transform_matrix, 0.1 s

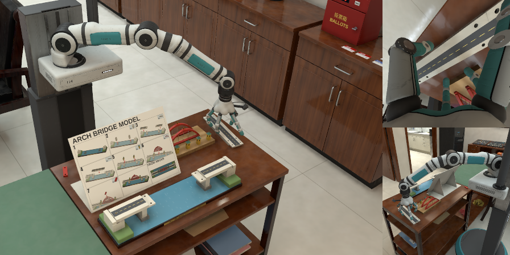R 521 547 41, 0 -1 -100, -13 -99 1, 88, tips 0 -52 146, 113 -37 129, 30 42 146, -31 42 146, -112 -36 130. Base. Camera 1838 -692 1310, -64 51 -58, 59 80 5
matrix: 0.992 -0.129 0.004 0.521 -0.129 -0.992 -0.007 0.547 0.005 0.007 -1.000 0.041; gripper: 0.088; thumb: 0.000 -0.052 0.146; index: 0.113 -0.037 0.129; middle: 0.030 0.042 0.146; ring: -0.031 0.042 0.146; little: -0.112 -0.036 0.130
base: 0.000 0.000 0.000

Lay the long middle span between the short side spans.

matrix: 0.992 -0.129 0.004 0.522 -0.129 -0.992 -0.008 0.547 0.005 0.007 -1.000 0.041; gripper: 0.089; thumb: 0.000 -0.053 0.146; little: -0.113 -0.037 0.129
